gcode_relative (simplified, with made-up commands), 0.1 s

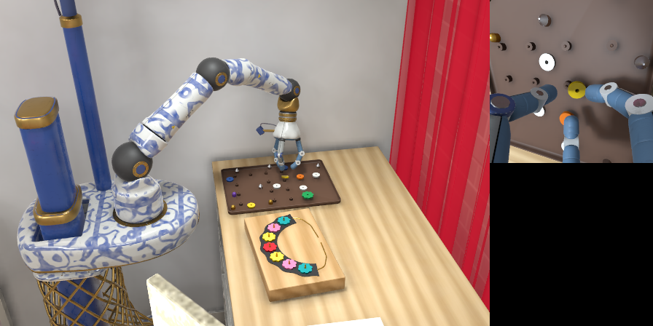R 532 210 894, -11 -33 -94, 51 79 -34, 36, tips 0 -26 147, 23 13 146, -23 13 147. Base. Camera 245 -1366 1871, 8 85 -52, 99 -12 -4

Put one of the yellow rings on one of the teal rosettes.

G91 G1 X0.3 Y0.9 Z-0.4 A0.0 B0.0 C0.0 S36.6
